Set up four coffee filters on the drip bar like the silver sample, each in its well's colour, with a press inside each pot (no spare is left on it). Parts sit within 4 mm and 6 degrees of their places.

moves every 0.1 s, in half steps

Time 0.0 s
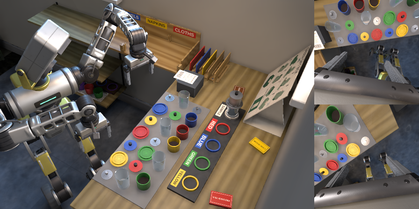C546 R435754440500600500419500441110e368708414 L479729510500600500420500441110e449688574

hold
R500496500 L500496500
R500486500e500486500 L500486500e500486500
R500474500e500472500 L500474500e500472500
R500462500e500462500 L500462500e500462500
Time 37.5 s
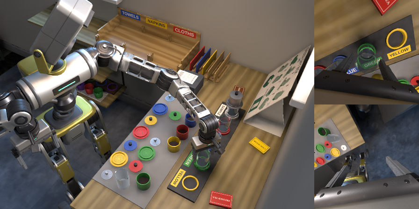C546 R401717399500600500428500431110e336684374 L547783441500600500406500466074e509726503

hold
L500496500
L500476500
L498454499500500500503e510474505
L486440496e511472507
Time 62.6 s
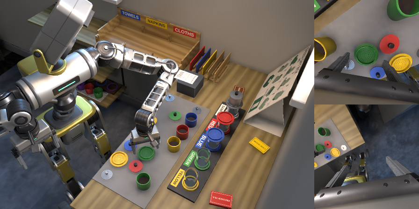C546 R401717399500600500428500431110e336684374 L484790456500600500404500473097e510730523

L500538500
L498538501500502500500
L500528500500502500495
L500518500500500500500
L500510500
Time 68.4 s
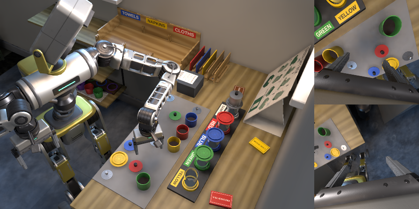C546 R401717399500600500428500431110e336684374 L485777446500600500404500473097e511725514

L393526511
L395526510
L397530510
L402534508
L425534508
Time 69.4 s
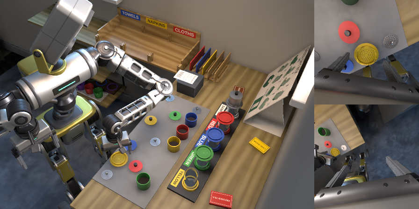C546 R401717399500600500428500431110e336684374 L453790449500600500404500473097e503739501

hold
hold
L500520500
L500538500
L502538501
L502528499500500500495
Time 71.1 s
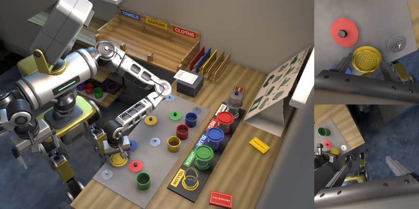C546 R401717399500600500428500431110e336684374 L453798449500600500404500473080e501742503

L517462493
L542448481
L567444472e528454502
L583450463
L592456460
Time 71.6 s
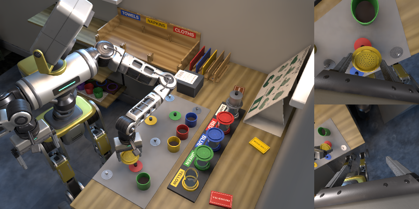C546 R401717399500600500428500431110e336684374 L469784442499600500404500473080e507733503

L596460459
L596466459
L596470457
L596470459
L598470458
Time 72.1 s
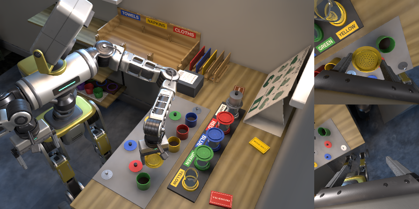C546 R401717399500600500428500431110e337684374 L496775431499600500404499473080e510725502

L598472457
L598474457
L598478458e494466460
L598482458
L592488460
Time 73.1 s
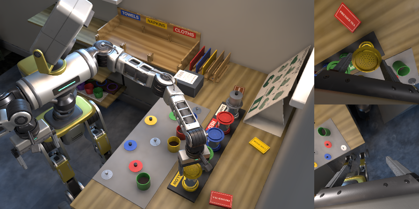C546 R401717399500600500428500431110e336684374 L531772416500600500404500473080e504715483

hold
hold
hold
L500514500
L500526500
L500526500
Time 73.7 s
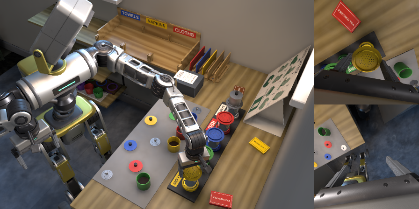C546 R401717399500600500428500431110e336684374 L531775416500600500404500473080e504717483

L500520500
L500514500
L500508500500500500514
hold
hold
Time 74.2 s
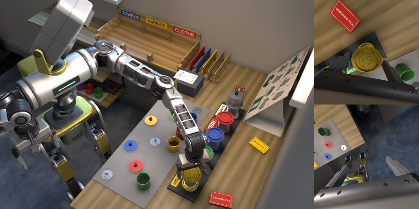C546 R401717399500600500428500431110e336684374 L531778416500600500404500473094e503718482

hold
L500496500
L501482502
L500468506
L499468523
L497474545500500500493
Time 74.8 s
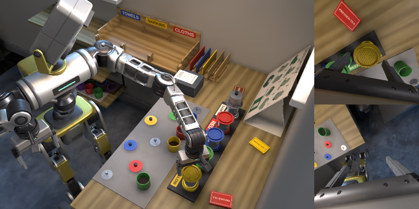C546 R400717399500600500428500431110e336684374 L531773418500600500404500473094e506717486

L497484574
L495494595500500500494
L494500606e529502612
L494504606501500502493e520496609
L494508606
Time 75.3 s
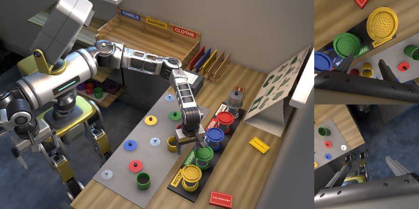C546 R401717399500600500428500431110e336684374 L530771443500600500404500473074e513718514

L494512606
L496512606500500500500
L495514604
L494518600
L494524593
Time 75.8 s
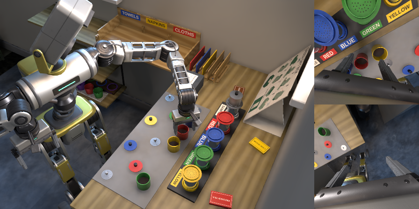C546 R401717399500600500428500431110e336684374 L528775472500600499404500473074e510715542

L497528568
L499528540
L499524519
L500518506
hold
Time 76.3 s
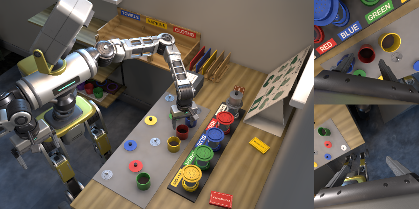C546 R401717399500600500428500431110e336684374 L527781482500600500404500473074e507714551

hold
hold
L500514500
L500528500
L499536502
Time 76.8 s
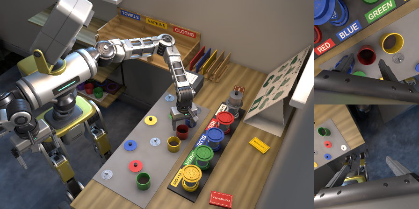C546 R401717399500600500428500431110e336684374 L527784482500600500404500473074e507715550

L498536501
L500530500
L500522500500500500496
L500514500
L500508500
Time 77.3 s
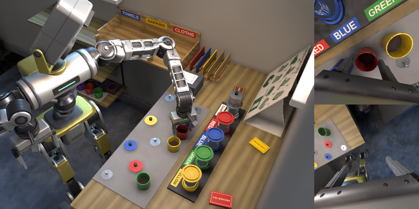C546 R401717399500600500428500431110e336684374 L527792482500600500404500473070e507717549

hold
hold
L500500500500500500481
hold
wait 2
L500496500
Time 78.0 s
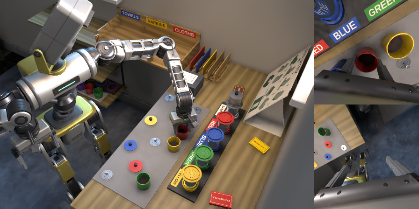C546 R401717399500600500428500431110e336684374 L527792482500600500404500473057e507717549

L502478501
L509454502
L528434502
L549422504
L569426509
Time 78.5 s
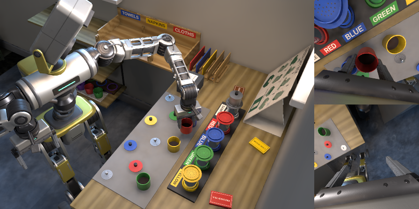C546 R400717399500600500428500431110e336684374 L533779483500600500404500473057e508714550

L581436512e510480485
L589448511
L593454510
L595460511
L597464511
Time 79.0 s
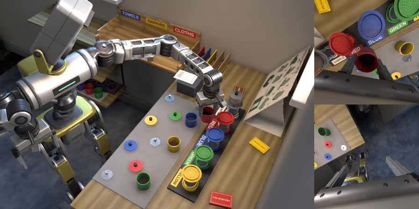C546 R401717399500600500428500431110e336684374 L557764487499600500404499473057e511711542

L595470511
L589480511
L563498508
L537512506
L518518503
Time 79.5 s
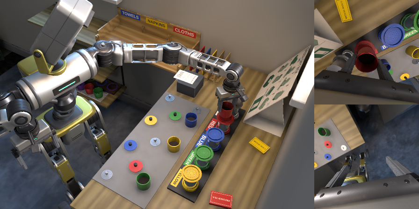C546 R401717399500600500428500431110e336684374 L576761490499600500404499473057e515709527

L506514500
L500510500
hold
hold
hold
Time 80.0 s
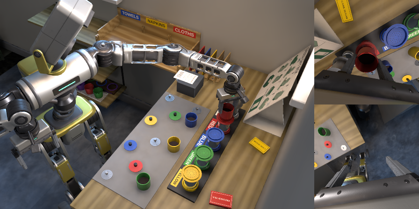C546 R401717399500600500428500431110e336684374 L577763490500600500404500473057e515710526

L501512502
L501522502
L500524500
L500520500
L498514501
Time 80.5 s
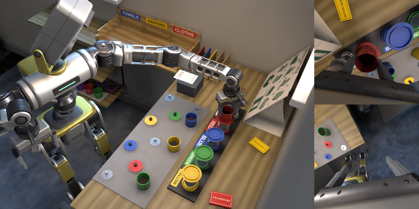C546 R401717399500600500428500431110e336684374 L577768490500600500404500473057e514712526

L500506500500500500515
L500502500
hold
hold
L500496500
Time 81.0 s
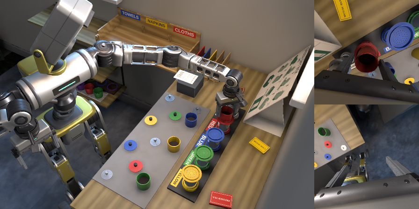C546 R401717399500600500428500431110e336684374 L577769490500600500404500473072e514713526

L500478500
L498456501500500500503
L490446503
L478450509
L455470516
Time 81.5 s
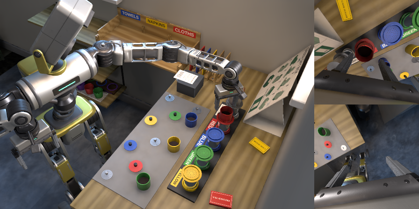C546 R401717399500600500428500431110e336684374 L573757491500600500404500473075e514709530

L433494522e485494582
L416516527
L407530530
L407540530
L410550527
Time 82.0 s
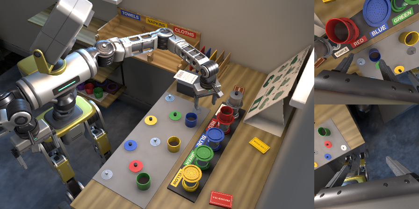C546 R401717399500600500428500431110e336684374 L550764498501600500404501473075e507708554

L423564523
L442572517
L465564510
L485550505
L496534501
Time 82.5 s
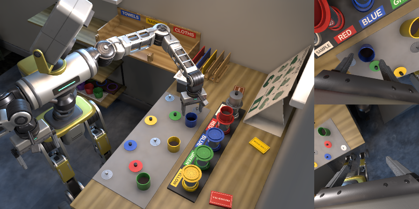C546 R401717399500600500428500431110e336684374 L539780501500600500404500473075e502708561

L500520500
L500508500
hold
hold
L500512500
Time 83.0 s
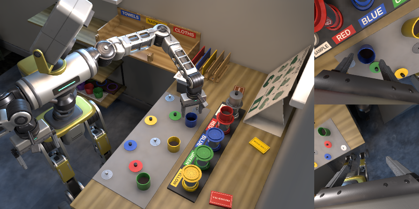C546 R401717399500600500428500431110e336684374 L539782501500600500404500473075e502708561

L500528500
L500538500
L500538500
L498530501
L500520500500500500495
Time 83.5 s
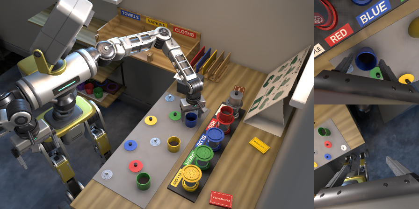C546 R401717399500600500428500431110e336684374 L539791501500600500404500473075e503711559

L500512500
L500506500
L500502500
hold
L500500500500500500481
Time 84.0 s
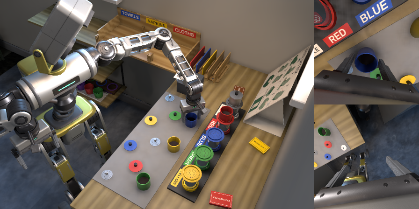C546 R401717399500600500428500431110e336684374 L539792501500600500404500473058e503711559

hold
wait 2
L500498500
L500480500
L503458497
L510436485
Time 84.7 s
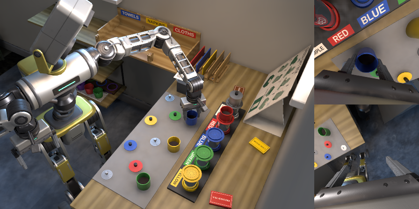C546 R401717399500600500428500431110e336684374 L539786501500600500404500473057e503710560

L517422472
L528424454
L536436439e528508446
L542446429e532508430
L547454426e531508420
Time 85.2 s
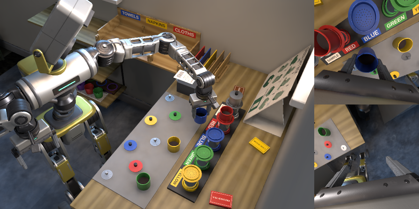C546 R401717399500600500428500431110e336684374 L549767486499600500404499473057e509711549

L548458423e528502412
L546462424
L544470429
L540482436
L527498457
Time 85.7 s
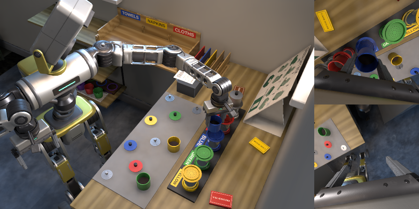C546 R401717399500600500428500431110e337684374 L560760467499600500404499473057e515711524

L514512477
L508516491499500498500
L503514497
L500510500
hold
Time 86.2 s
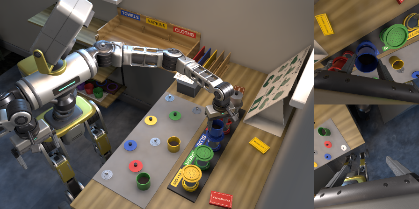C546 R401717399500600500428500431110e337684374 L562763465500600500404500473057e515712520

hold
hold
L500510500
L500522500
L500526500
L500520500
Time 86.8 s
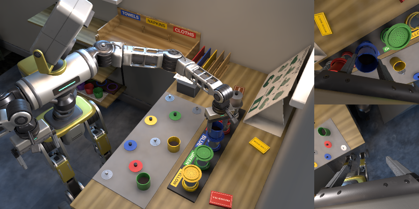C546 R401717399500600500428500431110e336684374 L562767465500600500404500473057e514713520

L498512501
L500506500500500500515
hold
L500502500
hold
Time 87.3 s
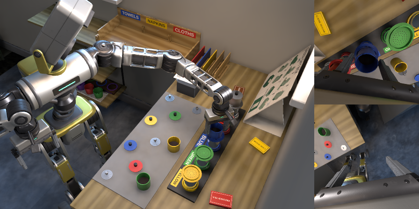C546 R401717399500600500428500431110e336684374 L562769465500600500404500473072e514714520

L500496500
L500478500
L498456499
L488440495500500500503
L475436486
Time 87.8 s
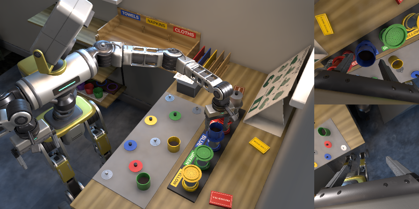C546 R401717399500600500428500431110e336684374 L561760465500600500404500473075e515711520

L454448472
L434466459
L419488451e500498494
L412504449e499504490
L409516448e499510482
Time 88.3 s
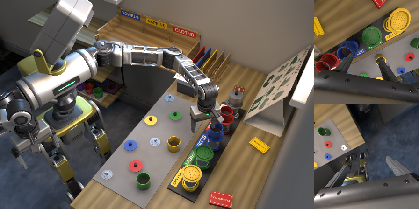C546 R401717399500600500428500431110e336684374 L542753453500600500404500473075e515710519

L409524448
L411526447
L412528449
L412532449
L414534448
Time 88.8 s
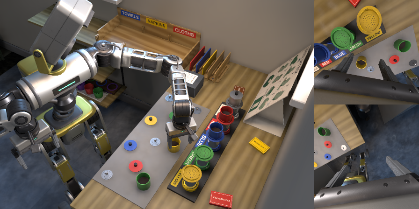C546 R401717399500600500428500431110e336684374 L518760439500600500404500473075e514715510

L414536448
L414536450
L414538450e480518447
L416538450
L419542453
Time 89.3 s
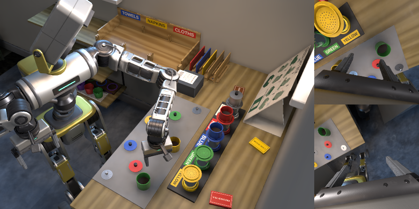C546 R401717399500600500428500431110e336684374 L495770425500600500404500473075e508721495

L425544458
L445540468
L467534481
L487526491
L497516497
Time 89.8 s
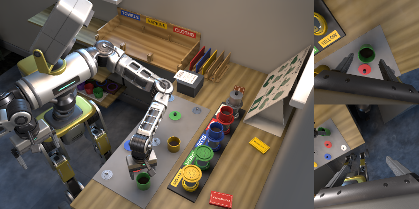C546 R401717399500600500428500431110e336684374 L482780417500600501404500473075e502727486

L500508500
hold
hold
hold
L500512500
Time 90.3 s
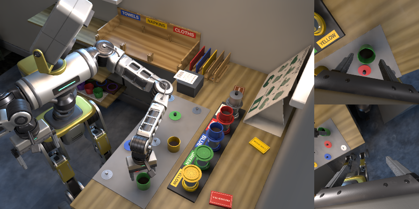C546 R401717399500600500428500431110e336684374 L482782417500600500404500473075e502727486

L500526500
L500536500
L500540500
L500532500
L500520500500500500495
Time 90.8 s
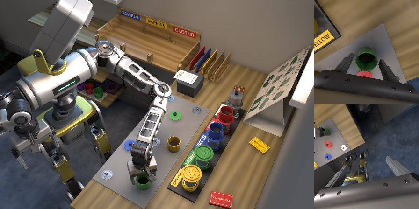C546 R401717399500600500428500431110e336684374 L482791417500600500404500473073e501731486

L500512500
L500506500
L500502500
L500502500500500500481
L500500500
